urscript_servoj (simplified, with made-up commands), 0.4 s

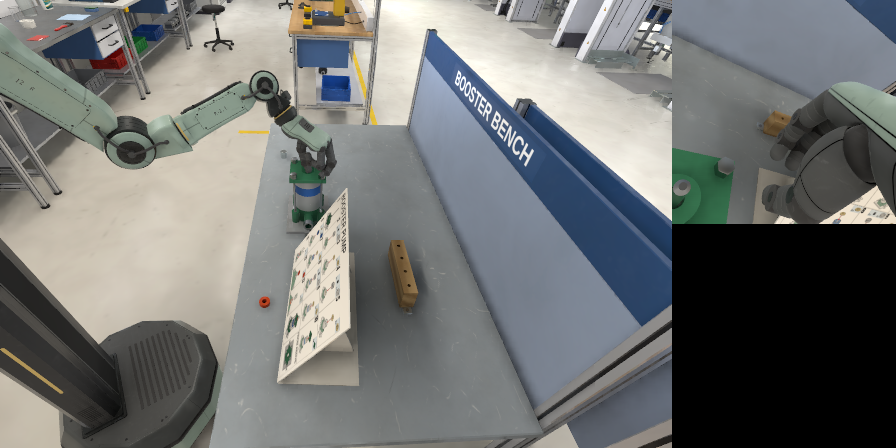R joints 6 29 82 -27 -81 42, 737 -150 260, 3 -4 -100, 63 -78 5, 27, tips 20 33 149, 31 79 150, 8 79 149, -13 49 80. Torso joints 841. Base. Camera 317 -859 808, 42 60 -68, 84 -54 4
servoj([0.1041, 0.4989, 1.4377, -0.4760, -1.4203, 0.7338])
rq_move(196)
set_thumb([0.020, 0.033, 0.149])
set_index([0.031, 0.079, 0.150])
set_middle([0.008, 0.079, 0.149])
set_ring([-0.013, 0.049, 0.080])
set_torso([0.841])
set_base([0.000, 0.000, 0.0000])

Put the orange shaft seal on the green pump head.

servoj([0.1049, 0.4974, 1.4405, -0.4751, -1.4210, 0.7326])
rq_move(100)
set_thumb([0.020, -0.008, 0.149])
set_index([0.024, 0.122, 0.150])
set_middle([0.007, 0.053, 0.101])
set_base([0.000, 0.000, -0.0004])
